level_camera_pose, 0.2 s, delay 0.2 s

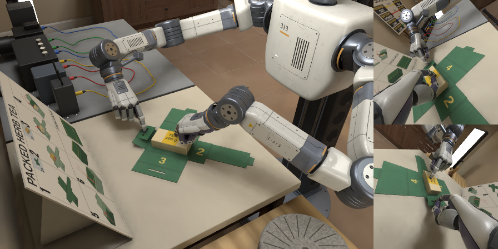R -166 643 805, 5 99 -9, 53 -11 -84, 0, tips 33 78 94, 27 105 123, 5 40 64, -10 37 59, -22 38 55. L 22 628 685, -5 100 3, 87 6 -49, 0, tips 33 -79 95, 29 -110 121, 6 -40 64, -10 -38 59, -22 -37 54. Base. Camera 1462, 0 63 78, 100 -1 0
R458661451505599491553489416000t500500500i500500500m500500500r500500500l500500500 L506657421495600503587506451000t500500500i500500500m500500500r500500500l500500500 B500500500

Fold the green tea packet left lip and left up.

R459662451506599491553490416000t500499500i504505497 L506660421500600500587500451000i499514504
